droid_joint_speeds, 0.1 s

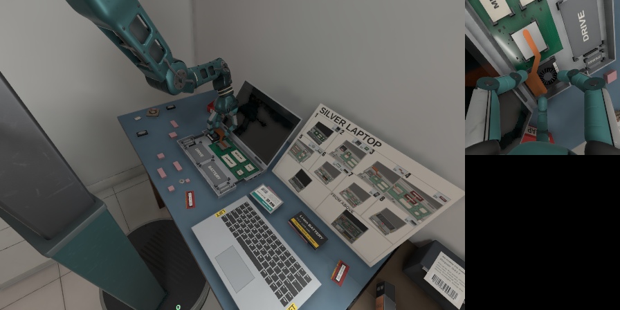R joints -1 25 56 -34 -88 -100, 462 -42 839, -25 10 -96, -15 98 14, 58, tips 0 -38 153, 32 19 152, -32 19 153. Torso joints 806. Base. Camera -140 -401 1419, 63 29 -72, 49 -87 8

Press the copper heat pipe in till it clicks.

[0.00, 0.01, -0.01, 0.00, 0.00, 0.00, 0.60, 0.000, 0.000, 0.000, 0.000, 0.000, 0.000, 0.000, 0.000, 0.000, 0.000, 0.000, 0.000, 0.00]
